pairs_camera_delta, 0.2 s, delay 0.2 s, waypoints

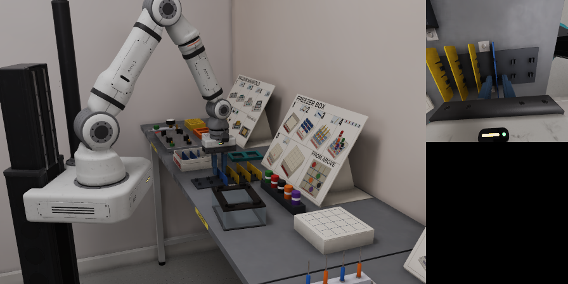R 22 101 1512, 2 96 28, -95 10 -29, 22. Base. Camera 1410, -3 -96 -28

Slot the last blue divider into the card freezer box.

position x=+0 y=+2 z=+1 rotation rx=+0.3 ry=-0.5 rz=-0.5 grip=-22
